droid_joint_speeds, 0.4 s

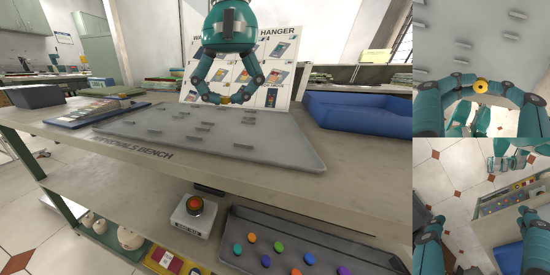R joints 116 94 -39 137 134 -107 -8, 286 -240 256, 0 -1 -100, 0 100 -1, 126, tips 0 -75 146, 12 74 147, -12 74 147. L joints 116 86 -83 134 -82 79 15, 391 217 74, 0 -1 -100, 54 -84 1, 16, tips 0 18 128, 12 -15 130, -12 -15 130. Torso joints 367. Base. Camera 161 61 138, 66 60 -45, 67 -74 0

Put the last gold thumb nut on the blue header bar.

[0.00, 0.00, 0.00, 0.00, 0.00, 0.00, 0.00, 0.00, 0.000, 0.000, 0.000, 0.000, 0.000, 0.000, 0.000, 0.000, 0.000, -0.18, 0.65, 0.01, 0.06, 0.03, -0.06, 0.97, 0.99, 0.000, 0.000, 0.000, 0.000, 0.000, 0.000, 0.000, 0.000, 0.000, 0.000, 0.000, 0.000, 0.000]
